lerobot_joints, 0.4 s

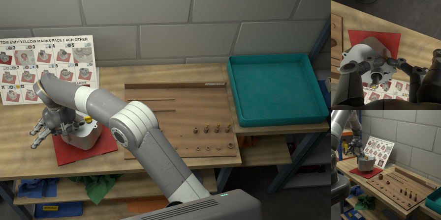R joints -32 51 7 69 -26 71 -77, 611 405 165, 0 0 -100, -12 99 0, 4, tips 0 -16 158, 30 122 159, 0 12 160, -30 117 164. Torso joints 865. Base. Camera -160 240 1441, 52 -15 -84, -21 -98 4
{"j1.pos": -32.5, "j2.pos": 50.9, "j3.pos": 6.7, "j4.pos": 69.4, "j5.pos": -25.7, "j6.pos": 70.9, "j7.pos": -76.9, "grip.pos": 3, "thumb_x.pos": 0.0, "thumb_y.pos": -15.5, "thumb_z.pos": 157.5, "index_x.pos": 30.3, "index_y.pos": 121.7, "index_z.pos": 159.1, "middle_x.pos": 0.0, "middle_y.pos": 11.9, "middle_z.pos": 159.6, "ring_x.pos": -30.3, "ring_y.pos": 117.0, "ring_z.pos": 163.6, "t1.pos": 865.3, "forward.pos": 0.0, "left.pos": 0.0, "turn_left.pos": 0.0}

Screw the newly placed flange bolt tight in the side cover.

{"j1.pos": -37.5, "j2.pos": 50.9, "j3.pos": -2.3, "j4.pos": 69.3, "j5.pos": -17.3, "j6.pos": 70.7, "j7.pos": -36.4, "grip.pos": 0, "thumb_x.pos": 0.0, "thumb_y.pos": -11.5, "thumb_z.pos": 155.6, "index_x.pos": 30.3, "index_y.pos": 109.9, "index_z.pos": 168.3, "middle_x.pos": 0.0, "middle_y.pos": 5.8, "middle_z.pos": 156.6, "ring_x.pos": -30.3, "ring_y.pos": 112.9, "ring_z.pos": 166.3, "t1.pos": 865.3, "forward.pos": 0.0, "left.pos": 0.0, "turn_left.pos": 0.0}
